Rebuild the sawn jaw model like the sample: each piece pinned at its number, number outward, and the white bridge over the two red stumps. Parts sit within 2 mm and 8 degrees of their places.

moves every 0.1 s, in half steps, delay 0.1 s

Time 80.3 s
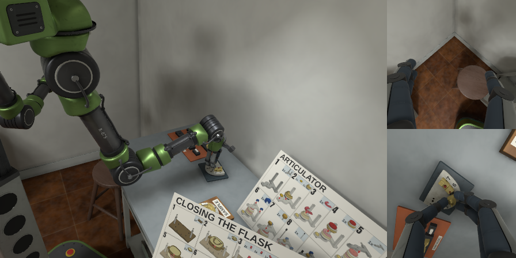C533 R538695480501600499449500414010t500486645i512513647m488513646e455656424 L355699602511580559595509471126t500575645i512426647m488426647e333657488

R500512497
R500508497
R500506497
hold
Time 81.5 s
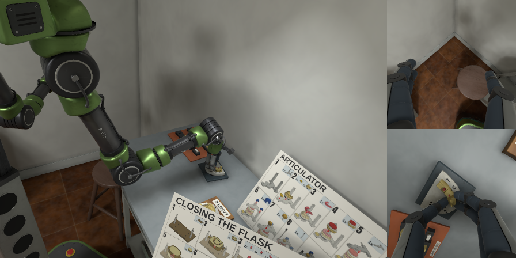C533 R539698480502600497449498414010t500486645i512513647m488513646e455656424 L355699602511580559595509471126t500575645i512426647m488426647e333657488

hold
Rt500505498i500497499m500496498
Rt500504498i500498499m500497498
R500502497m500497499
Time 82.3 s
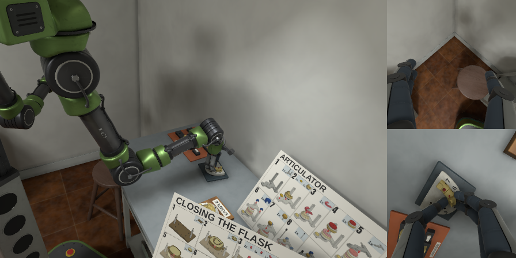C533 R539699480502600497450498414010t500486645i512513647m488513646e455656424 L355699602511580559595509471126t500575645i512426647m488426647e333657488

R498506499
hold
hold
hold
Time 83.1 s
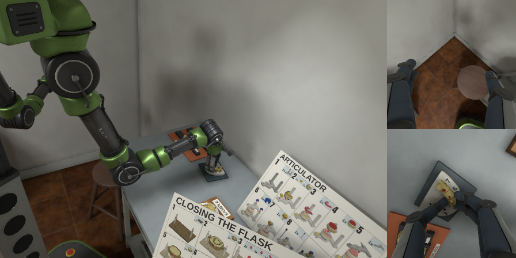C533 R539700480502600497449498414010t500486645i512513647m488513646e455656424 L355699602511580559595509471126t500575645i512426647m488426647e333657488

Rt500501500i500499500m500499500
Rt500499500i500501500m500501500
Rt500498500i500502500m500502500
Rt500497500i500504500m500503500
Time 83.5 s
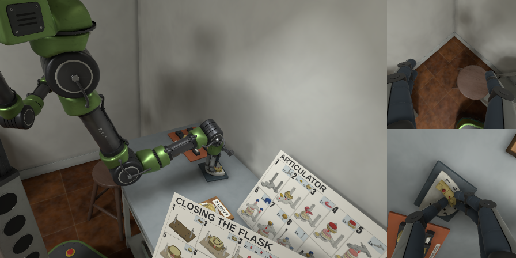C533 R539700480502600497449498414012t500485646i512514647m488514646e455656424 L355699602511580559595509471126t500575645i512426647m488426647e333657488

Rt500497500m500504500
Rt500497500m500502500
Rt500497500
R501498498m500499500
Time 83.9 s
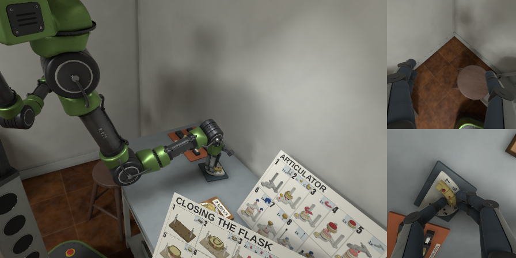C533 R539700480502600497449498414019t500481646i512517647m488517646e455656424 L355699602511580559595509471126t500575645i512426647m488426647e333657488

R501490498
R501482498
R498468499i500501500m500501500
R497458500501502498500
R491452509506500492500
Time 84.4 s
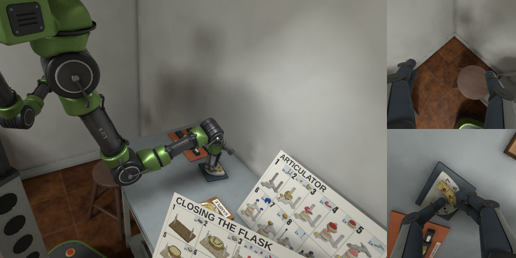C533 R539698480502600497449498414020t500481646i512518647m488517646e455656424 L355699602511580559595509471126t500575645i512426647m488426647e333657488

R483452520516500482500
R467458543530498465500
R452462564544498448500
R435470584555498441500
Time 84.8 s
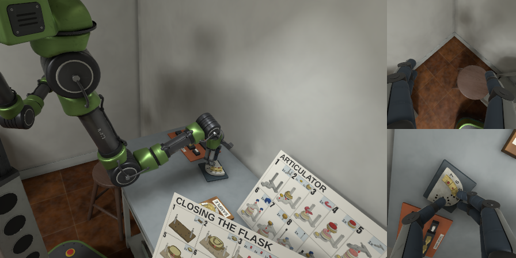C533 R537691485513599506450511414020t500481646i512518647m488518646e447659420 L355699602510580559595509471126t500575645i512426647m488426647e333657488

R426474600557496440500
R420480612551492453500
R420486620539484466500m500501501
R421494625519474484500
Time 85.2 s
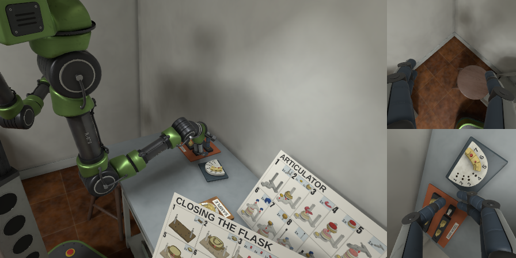C533 R527687501540586532461547421020t500480646i512518647m488518646e433661412 L355699602511580559595509471126t500575645i512426647m488426647e333657488

R424500628499464502500
R428504625476456517500
R433508622455450529500
R437512612440448536500
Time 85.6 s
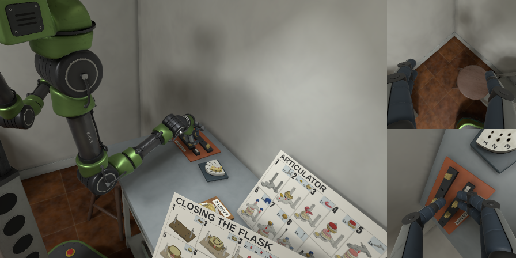C533 R516687521533586538476546415021t500480646i512518647m488519647e439660421 L355699602511580559595509471126t500575645i512426647m488426647e333657488

R445518601432448540500
R455524581436458538500
R467528560447468533500
R477528535465480522500
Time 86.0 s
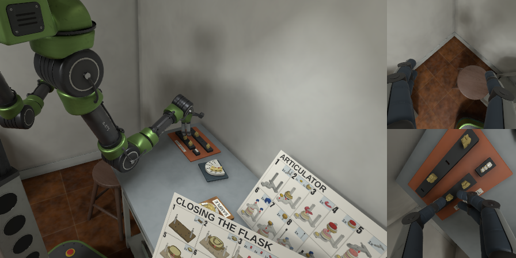C533 R507691536508599511494512401021t500480646i512518647m488519647e454651444 L355699603510580559595509471126t500575645i512426647m488426647e333657488

R488524516
R493516503
R498508499
hold
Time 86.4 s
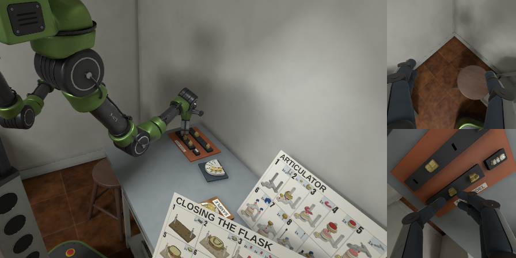C533 R505695539500600500500500400021t500480646i512518647m488519647e457648449 L355699602511580559595509471126t500575645i512426647m488426647e333658488

hold
hold
hold
hold
R501510496t500497500i500503500m500502500
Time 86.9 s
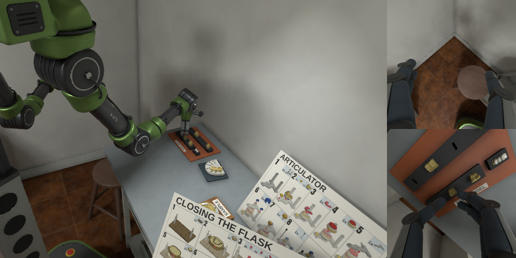C533 R505695539500600500500500400021t500480646i512518647m488519647e457648449 L355699603511580559595509471126t500575645i512426647m488426647e333658488

R501520496499502502500
R501530496t500498500
R501532498
R501526498
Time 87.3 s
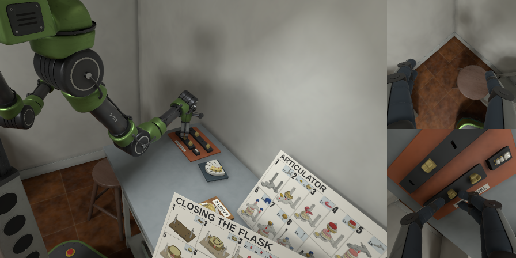C533 R505699539500600500499500400026t500478646i512521647m488520647e457648449 L355699602511580559595509471126t500575645i512426647m488426647e333658488

R498520499
R498512499
R498508499
R500504497
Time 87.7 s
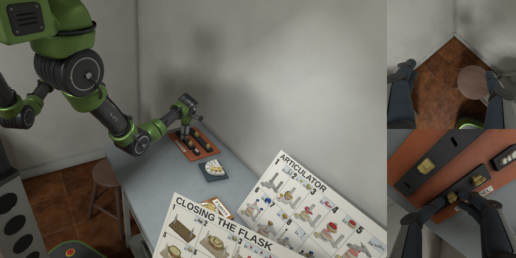C533 R505702539500600500499500400026t500478646i512521647m488521647e457648449 L355699602511580559595509471126t500575645i512426647m488426647e333658488

hold
hold
R500500497t500505500i500495500m500494500
R500500497501498498500i500494500
Rt500505500i500494500m500494500
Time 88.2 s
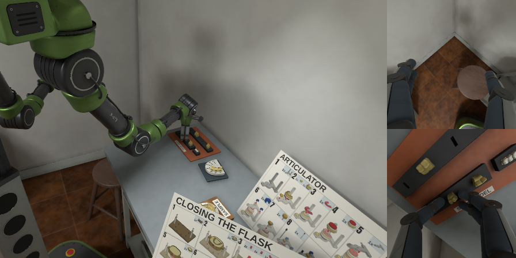C533 R505702539500600500499500400022t500480646i512519647m488518647e457648449 L355699602511580559595509471126t500575645i512426647m488426647e333658488

Rt500505500i500494500m500494500
Rt500505500i500494500
Rt500502499i500497499m500497499
Rt500506498i500495498m500493498
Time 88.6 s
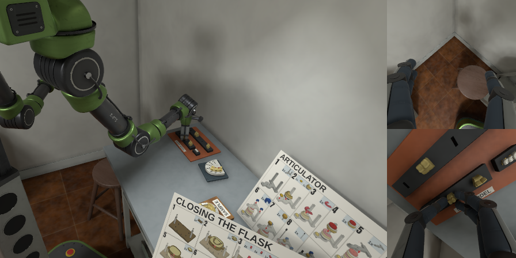C533 R505703539500600500500500400010t500486646i512513647m488513648e456648449 L355699602511580559595509471126t500575645i512426647m488426647e333658488

Rt500505498m500494498
hold
Ri500495499m500494498
R500494500t500504498i500494498m500493497
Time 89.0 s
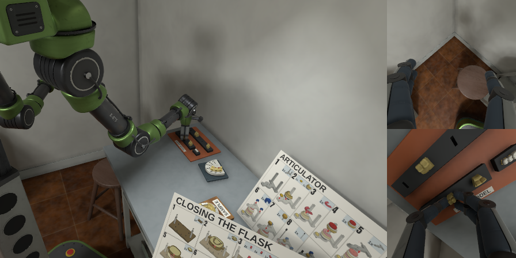C533 R505703538500600500500500400007t500488645i512512647m488512647e456648449 L355699602511580559595509471126t500575645i512426647m488426647e333658488

R500488500
R500480500t500504499
R500476497t500501500i500495498m500499500
R500478497t500500501i500496498m500502501
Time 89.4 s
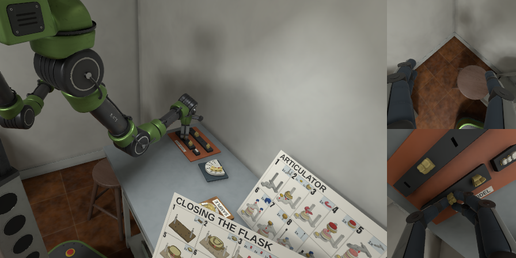C533 R505701539500600500500500400003t500489644i512512647m488506645e456648449 L355699603511580559595509471126t500575645i512426647m488426647e333658488

R500480497
Rt500501500i500497499
Rt500503499
hold
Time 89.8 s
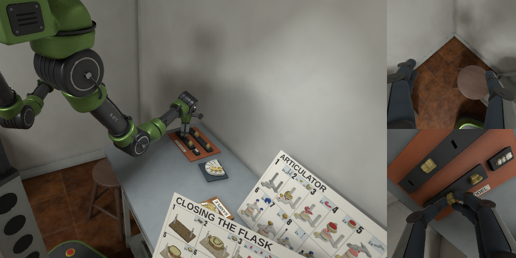C533 R505698539500600500500500400006t500487646i512512646m488508645e457648449 L355699602511580559595509471126t500575645i512426647m488426647e333658488

hold
R501484491496490495500
R506472485490478486500
R512468476484458474500
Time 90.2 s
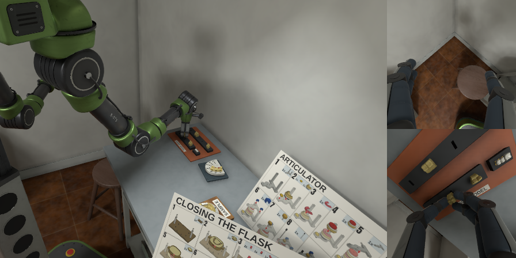C533 R505698539501600500500500400005t500488645i512512647m488508646e457648449 L355699602511580559595509471126t500575645i512426647m488426647e333658488

R518470468477442464500
R523474465472430456500
R527472463470422452500
R528470464470420452500
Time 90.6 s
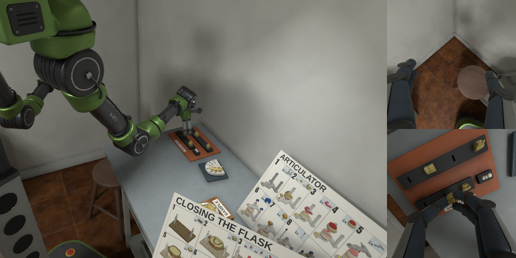C533 R508693534521597491529485405005t500488645i512512647m488508646e455648449 L355699602511580559595509471126t500575645i512426647m488426647e333658488

R529466466469418454500
R531462470470416456500
R531460470467416457500
R530460472469414458500
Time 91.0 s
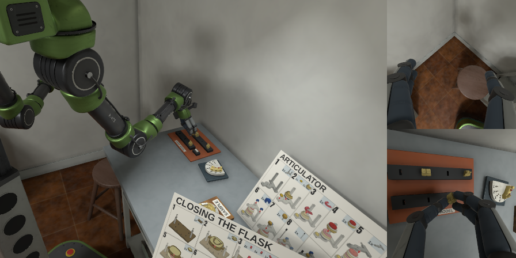C533 R514688529548587491559460430005t500488645i512512647m488508646e453649448 L355699602511580559595509471126t500575645i512426647m488426647e333658488

R529460474469414458500
R526460474467414460500
R524460473466414461500
R522462469465414463500
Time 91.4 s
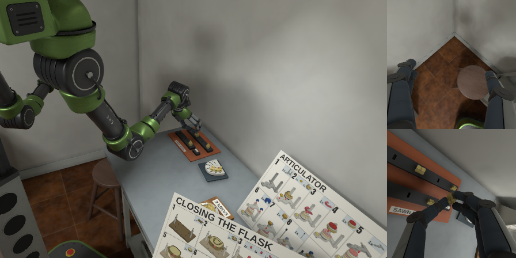C533 R518682525566575502571439463005t500488645i512512647m488508646e451651445 L355699602511580559595509471126t500575645i512426647m488426647e333658488

R519466467464414464500i500496499
R518470464462414463500
R515474462461414465500
R515478459460414467500
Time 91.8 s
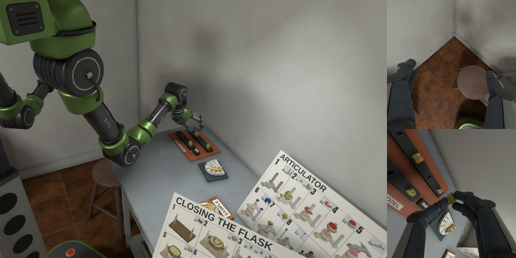C533 R522676521574563524561422513005t500488645i512512647m488508646e448654439 L355699602511580559595509471126t500575645i512426647m488426647e333658488

R513482458460414469500
R511486457460412469500
R510492458459412471500t500502499
R509500457456412471500
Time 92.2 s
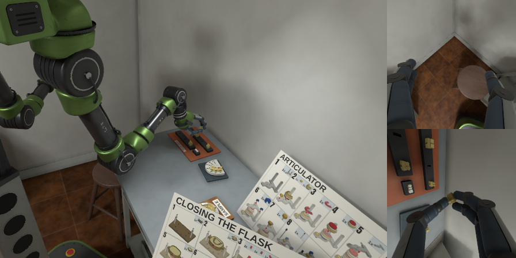C533 R524673515568558545533421552005t500488645i512512647m488508646e445657431 L355699602511580559595509471126t500575645i512426647m488426647e333657488

R506504460455412473500
R505512462454414475500
R504516463455414478500m500499500
R504522463453414479500
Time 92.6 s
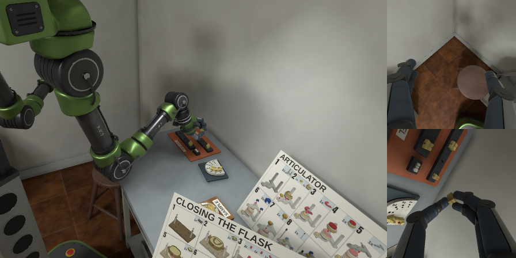C533 R525674510552562559493435575005t500488645i512512647m488508646e444658426 L355699602511580559595509471126t500575645i512426647m488426647e333657488

R504526463452414481500
R506530465450414481500
R507532466450414481500
R510534465448414483500
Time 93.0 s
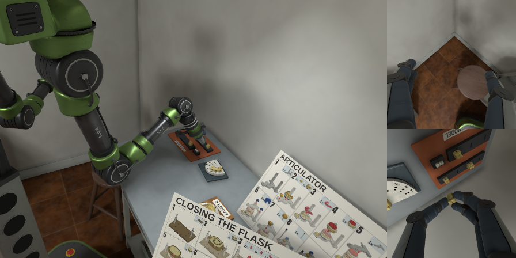C533 R525678506533572561457454577005t500488645i512512647m488507646e444659425 L355699602511580559595509471126t500575645i512426647m488426647e333657488

R516534464450414484500
R518534464449416486500
R524532463449416486500m500501500
R531530463449416486500
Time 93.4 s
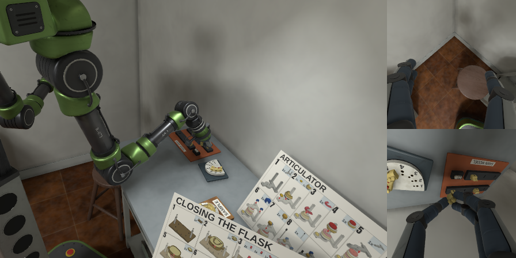C533 R526684500511587549419480555005t500488645i512512647m488507646e447658425 L355699602511580559595509471126t500575645i512426647m488426647e333657488

R538528463447416485500
R546524466447414485500
R552518468450416484500m500499500
R549518473456428486500
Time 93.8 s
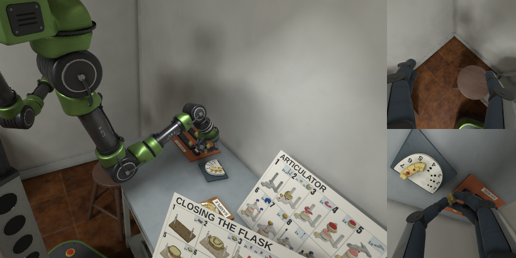C533 R532689494501597525402497517005t500488645i512512647m488508646e452656428 L355699602511580559595509471126t500575645i512426647m488426647e333657488

R542516479465442487500
R528520485477464491500
R514518490488480496500
R503516495
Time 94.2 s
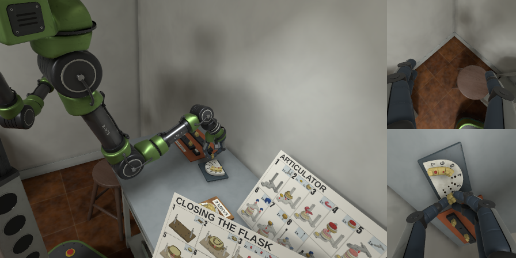C533 R538692491502600508401503488005t500488645i512512647m488507645e455655430 L355699602511580559595509471126t500575645i512426647m488426647e333657488

R500508497m500501500
hold
hold
hold
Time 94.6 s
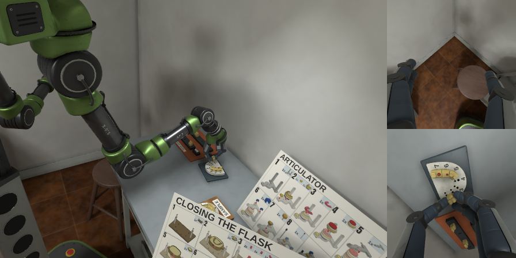C533 R539694490501600507401502486005t500488645i512512647m488508646e455655430 L355699602511580559595509471126t500575645i512426647m488426647e333657488

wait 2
R501506498498504506500
R503512500496508512500
R503518500498508513500
R503516500
R500514497499502504500
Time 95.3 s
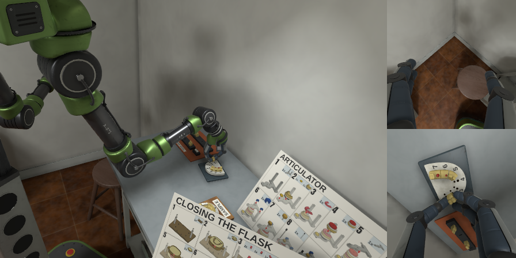C533 R539696491496600505401497489005t500488645i512512647m488508646e457654432 L355699602511580559595509471126t500575645i512426647m488426647e333657488

R498510499
R498508499
R498508499
hold
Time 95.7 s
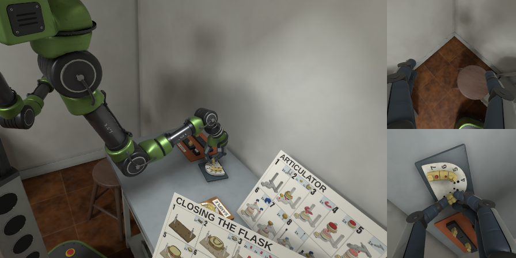C533 R539698491495600505401496489005t500488645i512512647m488508646e457654432 L355699602511580559595509471126t500575645i512426647m488426647e333657488

hold
hold
hold
hold
R498502499
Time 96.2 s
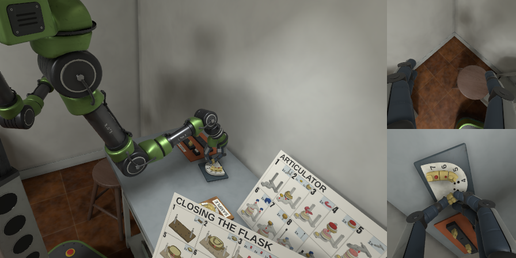C533 R539698491495600505401496489005t500488645i512512647m488508646e457654432 L355699602511580559595509471126t500575645i512426647m488426647e333657488

R498504499
R498508499
R500508497
R500506497
R500504497
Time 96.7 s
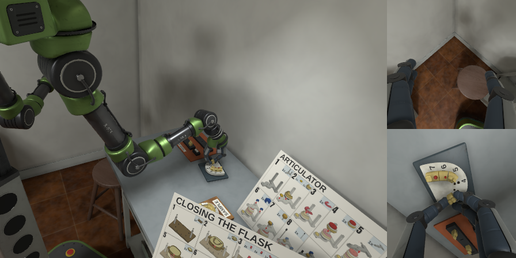C533 R539699491495600505401496489005t500488645i512512647m488508646e457654432 L355699602511580559595509471126t500575645i512426647m488426647e333657488

hold
hold
hold
Rt500501500
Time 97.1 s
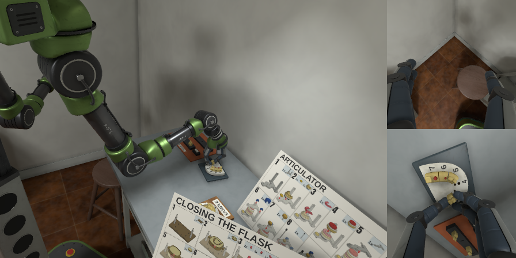C533 R539700491495600505401496489005t500488645i512512647m488508646e457654432 L355699602511580559595509471126t500575645i512426647m488426647e333657488

Ri500499500
Rt500499500i500501500m500501500
Rt500498500i500502500m500503500
Rt500496500i500504500m500504500
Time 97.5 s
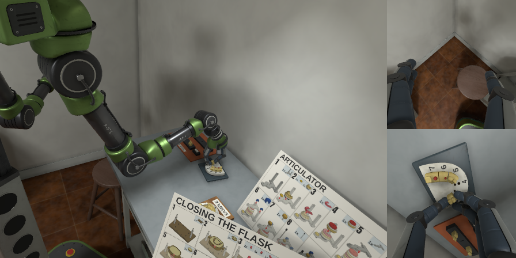C533 R539700490495600505401496489007t500487645i512513647m488508646e457654432 L355699602511580559595509471126t500575645i512426647m488426647e333657488

Rt500495500i500505500m500505500
Ri500505500m500507501
Rt500497500m500507501
Ri500501499
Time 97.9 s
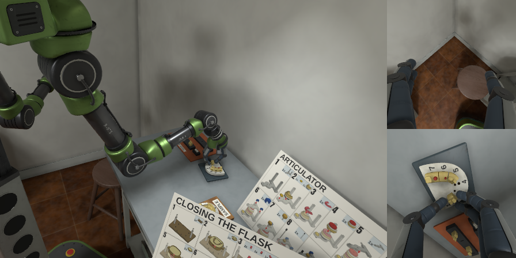C533 R539700490495600505401496489018t500482645i512518647m488515646e457654432 L355699602511580559595509471126t500575645i512426647m488426647e333657488

hold
hold
R498492499
R498482499
R498468499
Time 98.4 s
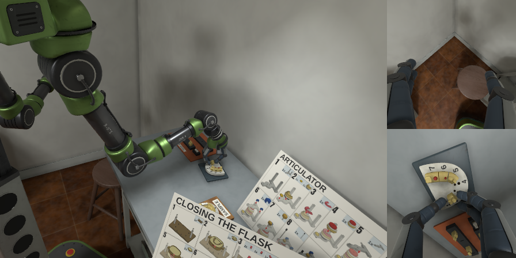C533 R539699491495600505401496489020t500481645i512518646m488518646e457654432 L355699602511580559595509471126t500575645i512426647m488426647e333657488

R498458499
R498458506505494493500
R497464515512488484500
R492472529520478468500
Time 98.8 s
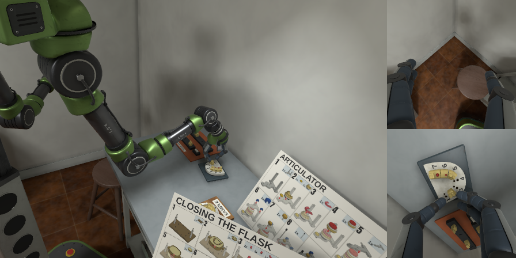C533 R539693491498600507401499487020t500481645i512518646m488518646e457654431 L355699602511580559595509471126t500575645i512426647m488426647e333657488

R490478542527468455500
R487482560531460446500
R487488574530456448500
R486492593516456464500
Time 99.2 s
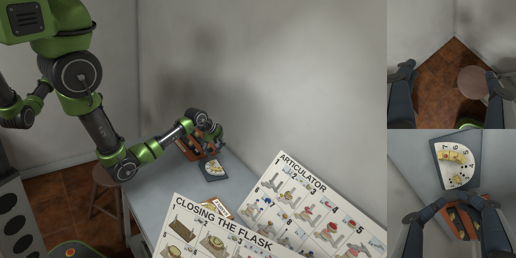C533 R538691498517597520406522473020t500481645i512518646m488518646e450657427 L355699602511580559595509471126t500575645i512426647m488426647e333658488

R488498607498462486500
R493504610475470511500
R494510601458480531500
R496514581453486538500
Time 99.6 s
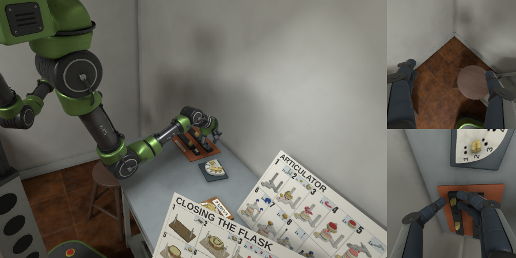C533 R537692516517597519415524453020t500481645i512518646m488518646e454654435 L355699602511580559595509471126t500575645i512426647m488426647e333657488

R495518558457492536500
R497520532473494525500
R495518514485498514500
hold
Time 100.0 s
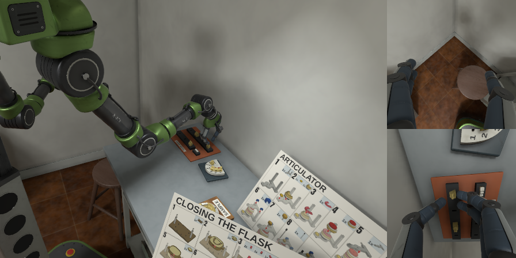C533 R536695523501600501415501448020t500481645i512518646m488518646e464645448 L355699603511580559595509471126t500575645i512426647m488426647e333658488

R498506499
R501500498500500500500
R501500498
hold
